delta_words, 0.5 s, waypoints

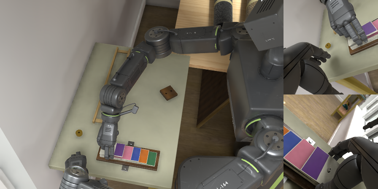R -88 1079 580, 0 100 0, -19 0 -98, 55, tips 12 6 105, 20 73 105, 5 73 105, -8 34 55, -18 33 49. L -171 1029 463, 0 100 7, 17 7 -98, 81, tips 13 10 103, 18 -89 104, 3 -90 105, -11 -90 102, -24 -88 86. Base. Camera 1117, 1 80 60, 100 -1 0

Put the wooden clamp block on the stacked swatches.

R right 1 up 13 away 1 tipaway 0 open 11t500494500i500505500m500506500r500500499l500500500 L right 0 tipaway 0 B500500500
